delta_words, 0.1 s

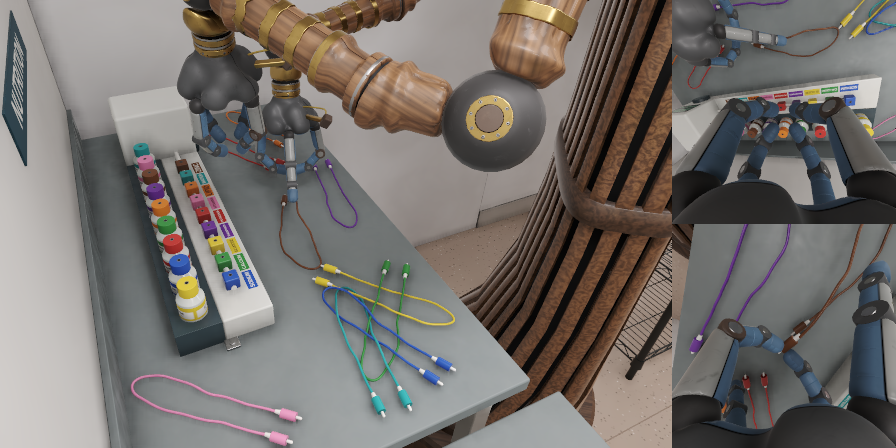R -98 646 978, 2 98 -18, -99 0 -11, 7, tips 0 -14 161, 130 -1 171, 0 13 160, -126 -1 173. L -179 446 783, -3 97 22, 85 14 -51, 28, tips 0 24 179, 24 0 179, 0 -24 179, -24 0 179. Base. Camera 1562, 0 63 78, 100 -1 0

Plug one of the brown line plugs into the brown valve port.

R left 35 up 61 away 20 tipnear 16 cw 2 tipright 2 close 7t500517486i500500500m500476478r497500498 L right 15 down 16 away 29 tipaway 12 cw 3 tipleft 2 open 1i501500500m500500500r501500500 B500500500
